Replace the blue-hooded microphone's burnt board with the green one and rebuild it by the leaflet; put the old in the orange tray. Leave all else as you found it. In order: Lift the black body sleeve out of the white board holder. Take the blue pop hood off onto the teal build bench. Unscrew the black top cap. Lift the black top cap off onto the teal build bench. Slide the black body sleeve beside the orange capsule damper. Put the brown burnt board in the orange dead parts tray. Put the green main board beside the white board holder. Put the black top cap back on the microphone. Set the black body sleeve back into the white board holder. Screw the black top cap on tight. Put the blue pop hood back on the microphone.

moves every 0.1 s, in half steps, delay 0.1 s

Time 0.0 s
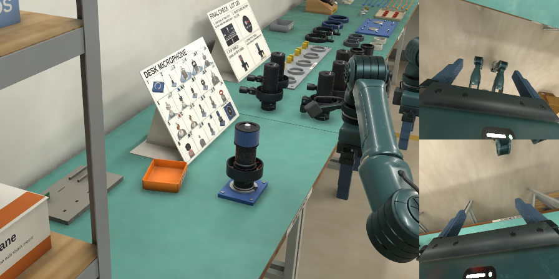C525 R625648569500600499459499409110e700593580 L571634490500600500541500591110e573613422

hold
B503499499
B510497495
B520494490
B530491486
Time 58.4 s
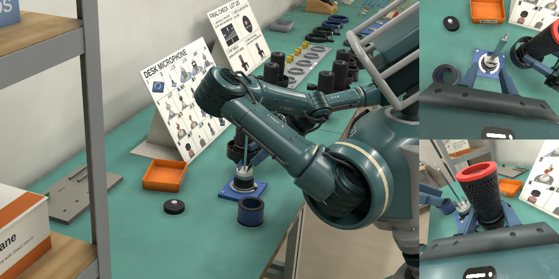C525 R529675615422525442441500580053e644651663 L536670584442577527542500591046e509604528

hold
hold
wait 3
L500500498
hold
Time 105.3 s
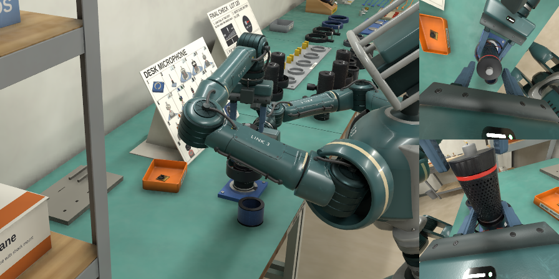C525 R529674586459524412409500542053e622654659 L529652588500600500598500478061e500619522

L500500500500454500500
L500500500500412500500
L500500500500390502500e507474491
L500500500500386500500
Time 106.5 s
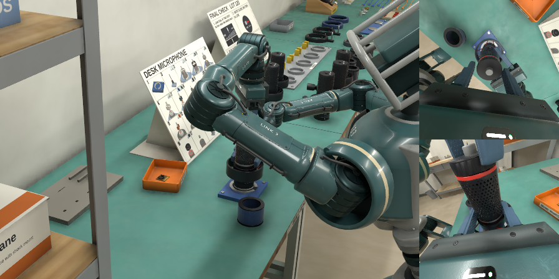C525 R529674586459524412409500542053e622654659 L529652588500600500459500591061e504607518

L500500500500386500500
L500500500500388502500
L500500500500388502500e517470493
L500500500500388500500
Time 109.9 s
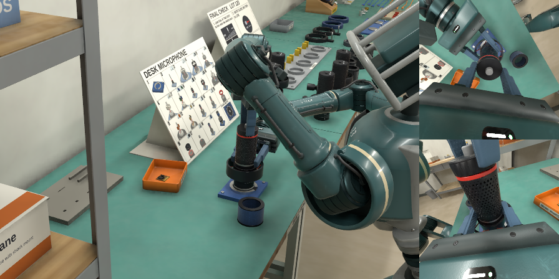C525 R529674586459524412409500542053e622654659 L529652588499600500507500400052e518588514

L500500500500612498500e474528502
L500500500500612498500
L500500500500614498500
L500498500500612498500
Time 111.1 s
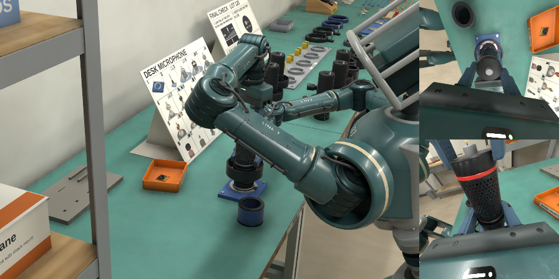C525 R529674586459524412409501542053e622654659 L529652588499600501436499576052e504607518

L500498500498612498500
L500498498498614498500
L500498498498614500500e493518509
L500498498498614500500
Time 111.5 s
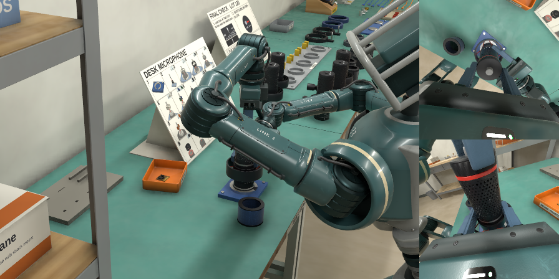C525 R529674586459524412410501543053e622654659 L529652588500600501513499599052e502612519

L500498498498612500500
L500498498498612500500e500504506
L500498500498614502500e504492504
L500498500498614502500
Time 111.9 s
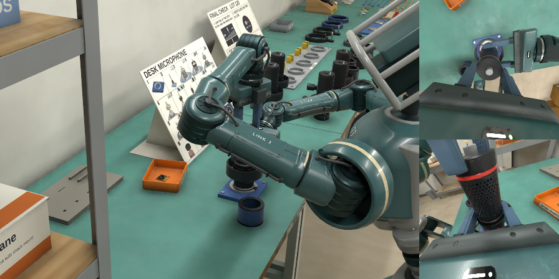C525 R529674586459524412409501542053e622654659 L529652588501600501582499557052e500616520

L498498500498614502500
L498498500500588502500
L498498500500544502500
hold
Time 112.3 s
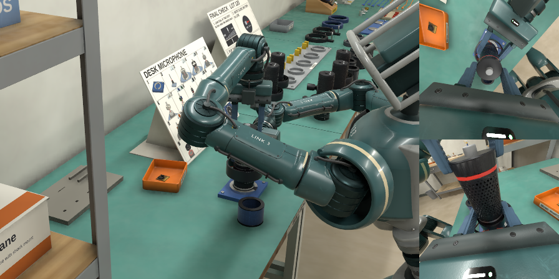C525 R529674586459524412409500542053e622654659 L529652588501600500598499480052e500619522

hold
L500498500500500502514
L500498500500500502509
L500498500
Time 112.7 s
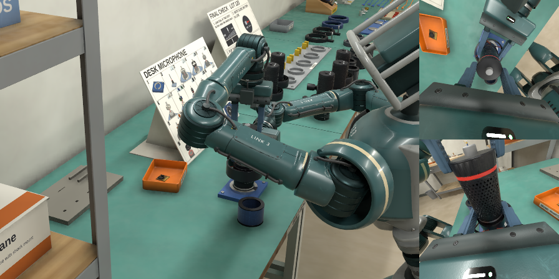C525 R529674586459524412409500542053e622654659 L529652588501600500598499478056e500619522

hold
L500500500500492500500e504490498
L500500500500454500500
L500500500500412500500
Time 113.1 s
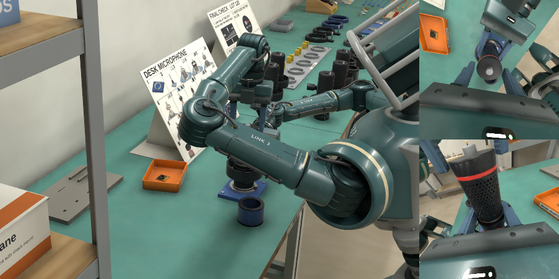C525 R529674586459524412409500542053e622654659 L529652588500600500599500484061e500617521

L500500500500392500500
L500500500500386500500e507476491
L500500500500386500500
L500500500500388500500
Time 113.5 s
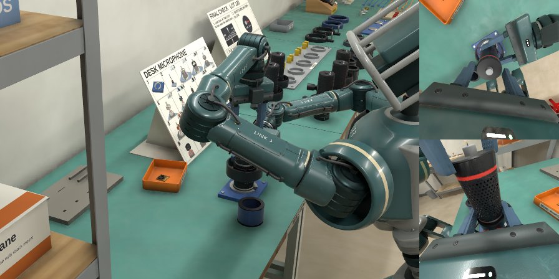C525 R529674586459524412409500542053e622654659 L529652588500600500581500559061e502613520

L498502500500386500500e509474491
L500502500500386500500
L500500500500386500500
L500500500500388500500
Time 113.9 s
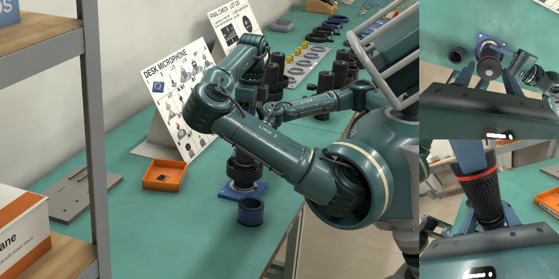C525 R529674586459524412409500542053e622654659 L529652588500600500520500598061e503609518

L500500500500388500500e513472491
L500500500500388500500
L500498500500386500500
L500500500500386500500e517472493
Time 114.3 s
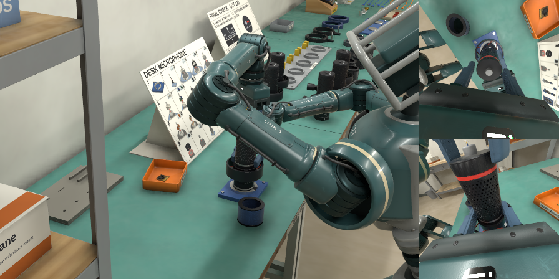C525 R529674586459524412409500542053e622654659 L529652588500600500433500574061e506602517

L500500500500388502500
L500500500500388502500
L500500500500386500500e520470494
L500500500500386500500
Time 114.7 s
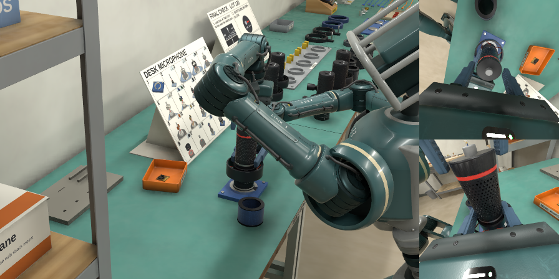C525 R529674586459524412409500542053e622654659 L529652588500600500401500511061e509598516

L500500500500388500500
L500500500500388500500e526470496
L498500500500386500500
L500500500500388502500
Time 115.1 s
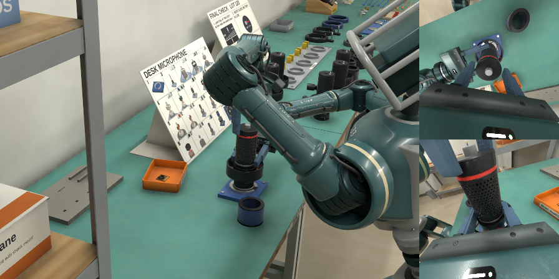C525 R529674586459524412409500542053e622654659 L529652588500600500425500433061e514591515

L500500500498386502500e536466501
L500500500498388500500
L500500500500388500500e522480500
L500500500500386502500e508494499
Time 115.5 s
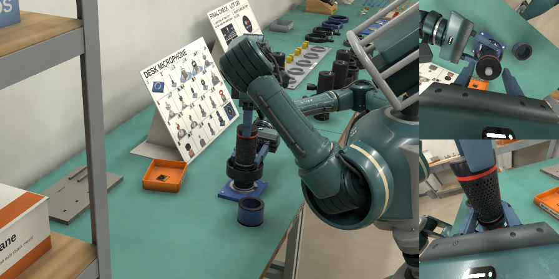C525 R529674586459524412409500542053e622654659 L529652588500600500510500400061e522584515

L500500500500386502500
L500500500500394500500e520484500
L500500500500434500500
hold
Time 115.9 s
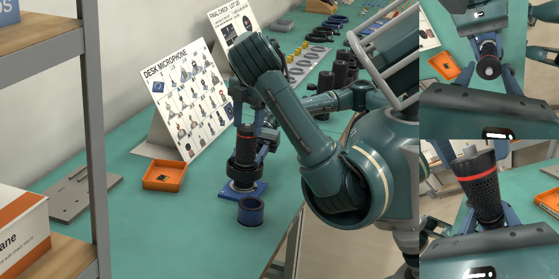C525 R529674586459524412409500542053e622654659 L529652588500600500573500431061e525582515

hold
hold
L498500500500500500460
L498500500500500500460
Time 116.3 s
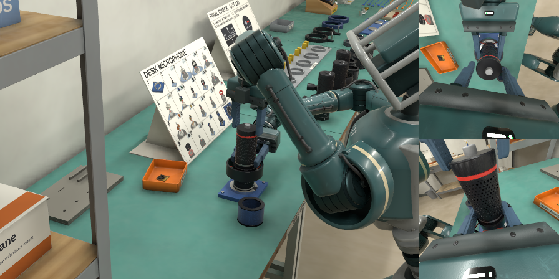C525 R529674586459524412409500542053e622654659 L529652588500600500579500439059e525581515

L500500500500500500460
L500500500500500500490
L500500500500500500490
L500500500500500500490
L500500500500526500500
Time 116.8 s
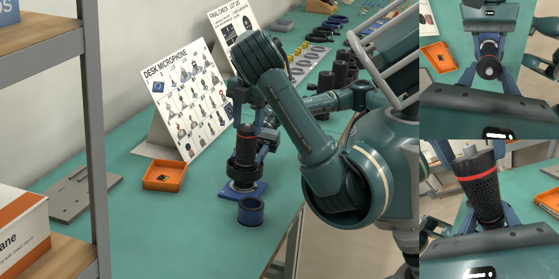C525 R529674586459524412409500542053e622654659 L529652588500600500580500439053e525581515

L500500500500570500500
L500500500500602498500
L500500500500612498500
L500500500500612498500
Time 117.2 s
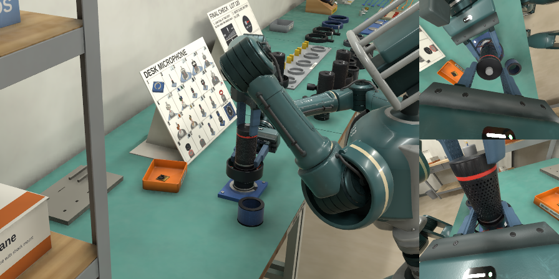C525 R529674586459524412409500542053e622654659 L529652588499600500537500407053e521585515

L500500500500612498500
L502500500500614498500e474528502
L502500498500614498500
L500500498500612500500
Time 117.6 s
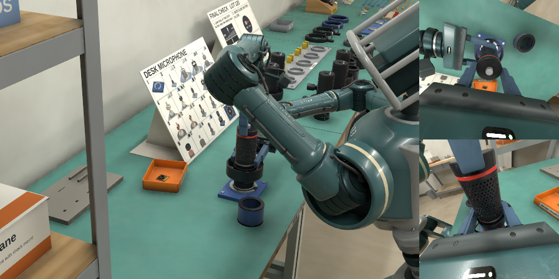C525 R529674586459524412409500542053e622654659 L529652588500600501456500410053e514592515

L500500498500612500500
L500500500498614500500e483526507
L500500500498614500500
L500500500498614498500
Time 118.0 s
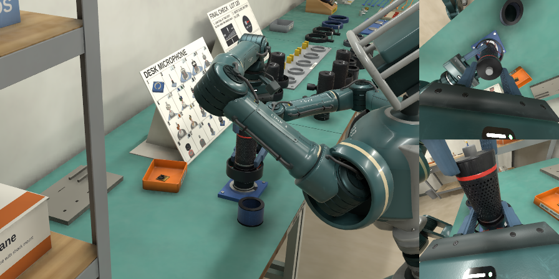C525 R529674585459524412409500542053e622654659 L529652588500600500404500473053e509598516

L500500498500612498500
L500500498500614498500e486524505
L500500500500614498500
L500500500500612498500
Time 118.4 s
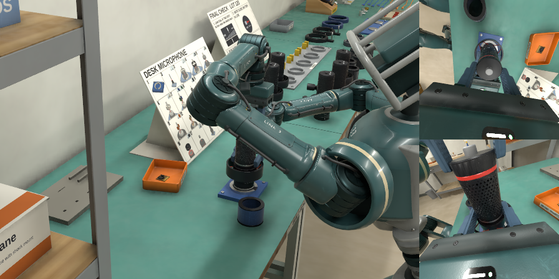C525 R529674585459524412409500542053e622654659 L529652588499600501421499561053e505605517

L500500500498614498500
L500498498498614498500e491522507
L500498500498614498500
L500498498498614500500
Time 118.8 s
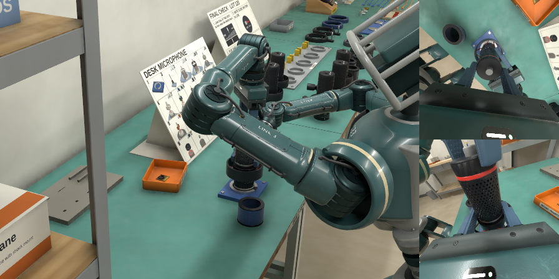C525 R529674586459524412409501543053e622654659 L529652588500600501482499598053e503610519

L500498498498614500500e493520509
L500498498498614500500
L500498500498614500500e497516510
L498498500498614500500e502498504
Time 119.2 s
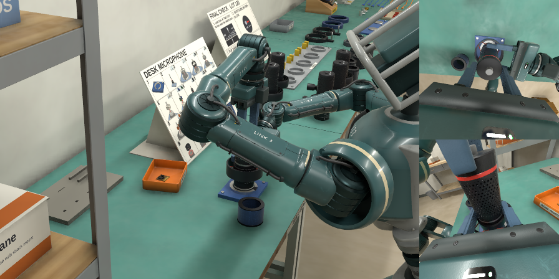C525 R529674586459524412409501543053e622654659 L529652588500600501561499579053e501615520

L498498500498614500500
L498498500498614502500e499508508
L500498500500614502500
L500498500500590502500
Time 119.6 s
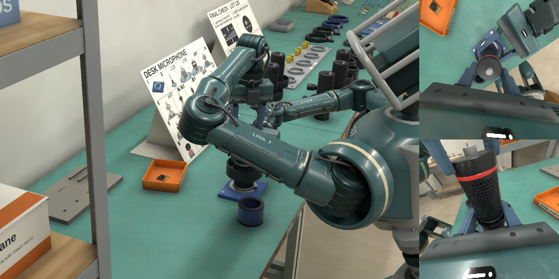C525 R529674586459524412410500543053e622654659 L529652588501600500600499508053e500617521

L500498500500544502500
hold
L500498500500502500500
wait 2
L500498500500502500514
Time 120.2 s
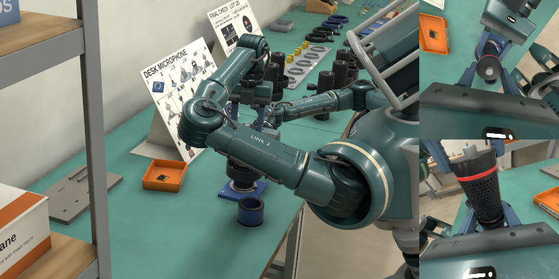C525 R529674586459524412410500543053e622654659 L529652588500600500598500479053e500619522

L500498500500502500508
hold
hold
L500500500500474500500
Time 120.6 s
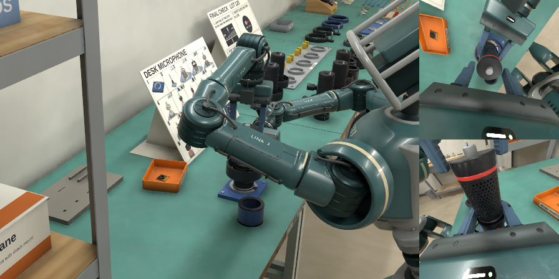C525 R529674586459524412410500543053e622654659 L529652588500600500598500478061e500619522

L500500500500430502500e506482496
L500500500498398502500
L500500500500388500500
L500500500500388500500e507476489
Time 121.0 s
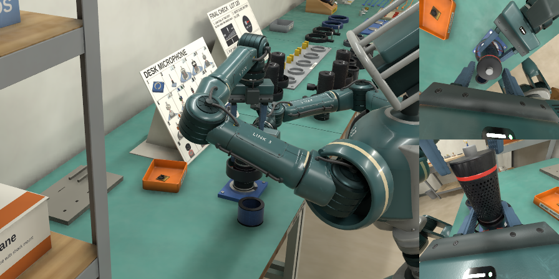C525 R529674586459524412409500543053e622654659 L529652588499600500598501521061e501616521

L500500498500386500500
L500500500500386500500
L498500500500386500500e507478491
L500500500500386500500
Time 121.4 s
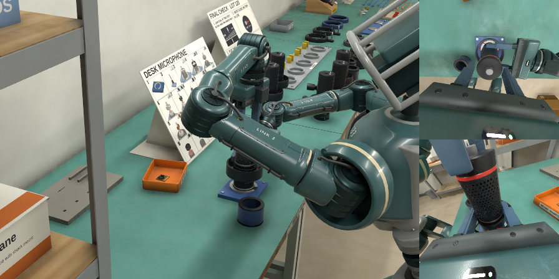C525 R529674586459524412409500542053e622654659 L529652588500600500540500592061e503610519

L500500500500388500500e511474491
L500502500500388500500
L500500500500386502500
L500500500500386502500e513472491
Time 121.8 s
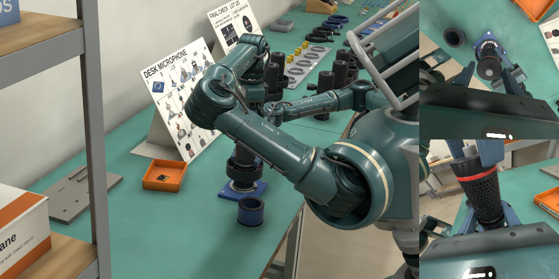C525 R529674586459524412409500542053e622654659 L529652588500600500469500595061e504606518

L500500500502386500500
L500500500500386500500
L500500500500388500500e520470494
L500500500500388502500
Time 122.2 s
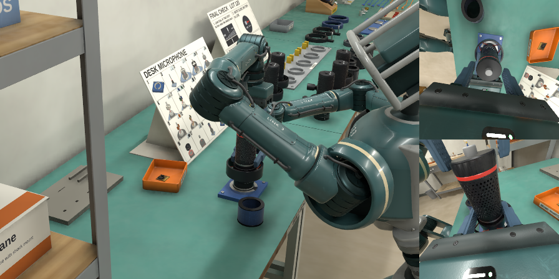C525 R529674586459524412409500542053e622654659 L529652588500600500408500540061e507601516

L500498498500386502500
L500500500500388500500
L500500500500388500500e526468496
L500500500500386500500
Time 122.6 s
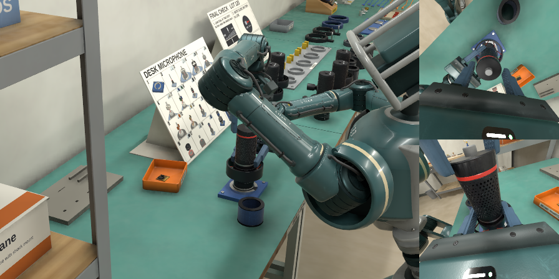C525 R529674586459524412409500542053e622654659 L529652588500600500408500460061e511595515

L500500500500386500500
L500500500500388500500
L500500500500388502500e536466501
L500500500498388502500
